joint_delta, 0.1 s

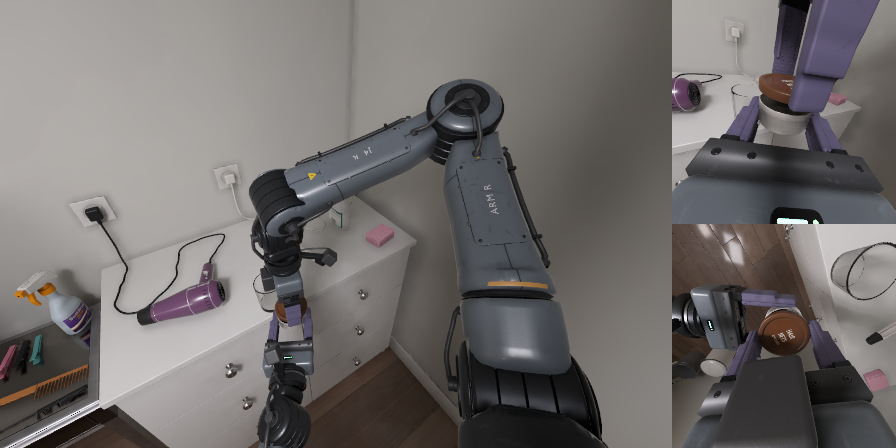R joints -17 124 14 123 -66 23 102, 381 -405 1008, 0 0 -100, 57 -82 0, 70. L joints 61 -14 -108 76 26 -19 -116, 383 -407 962, 34 -94 0, -94 -34 0, 62. Torso joints 441. Head -74 37. Camera 184 -83 1508, 22 -76 -61, -96 -28 0

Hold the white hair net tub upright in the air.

R510510506494489522497491 L500500500500500500500490 E501500
